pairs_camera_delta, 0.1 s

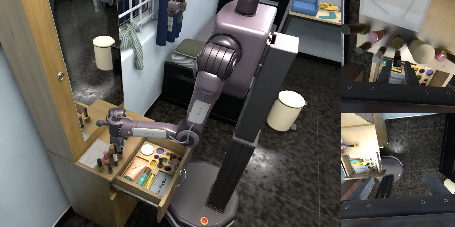R 21 -443 1193, -8 73 68, 41 -60 69, 110. L -242 160 1159, -8 73 68, 22 -65 73, 28. Base. Camera 1730, 8 -73 -68

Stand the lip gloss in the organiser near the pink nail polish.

R: position x=+0 y=+0 z=+0 rotation rx=+0.1 ry=+0.0 rz=+0.0 | L: position x=-1 y=+8 z=+7 rotation rx=+0.0 ry=-0.2 rz=-0.2 | base forward=+0 left=+0 turn_left=+0.0
